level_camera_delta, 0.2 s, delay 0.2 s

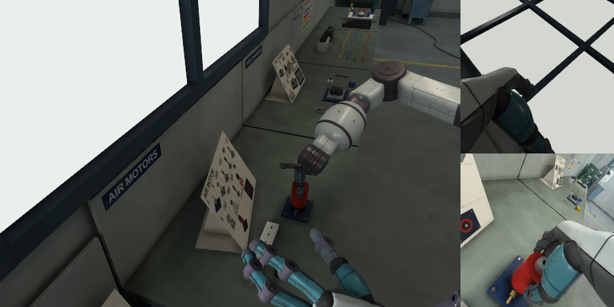R 258 875 1004, -1 100 1, 17 0 99, 72, tips 21 12 153, 34 105 155, 9 104 155. L 83 402 329, -51 -17 84, 75 39 53, 119, tips 21 14 152, 30 -130 154, 6 -130 154. Base. Camera 1003, -1 58 82, 100 2 0

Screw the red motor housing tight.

R501500499500403501501t500499500i500499500m500501500 L501499501 B500500500
